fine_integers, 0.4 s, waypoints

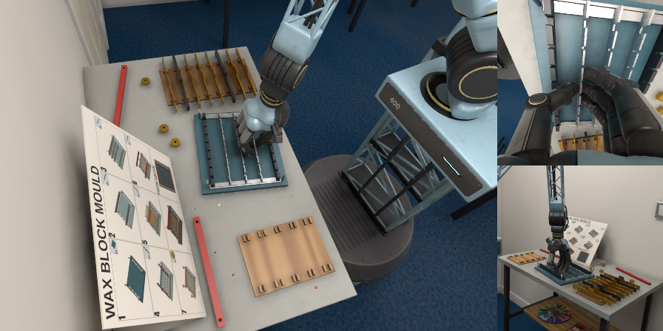R 493 -184 838, 9 -3 -100, 95 -29 10, 1, tips 0 -12 175, 30 12 178, 0 11 178, -30 11 178. Camera 836 243 1610, -32 -40 -86, -88 46 11
49285,-18406,83833,24582,18247,902,54,0,-1238,17497,3034,1210,17805,0,1146,17850,-3034,1098,17810

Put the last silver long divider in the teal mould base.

49255,-18421,83708,24577,18256,888,1592,0,-2243,17601,3034,1808,17746,0,1693,17749,-3034,1645,17709
